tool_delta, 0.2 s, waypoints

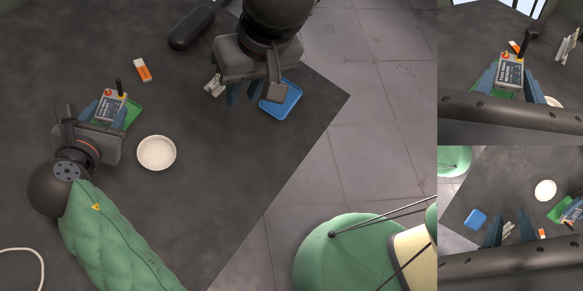R 105 469 319, 0 100 -1, -95 0 -32, 26. L -124 624 366, 17 41 90, 98 -1 -18, 44. Camera 700, 13 89 44, 99 -14 0

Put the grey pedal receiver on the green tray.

R500500500500500502500 L494483515499500501490
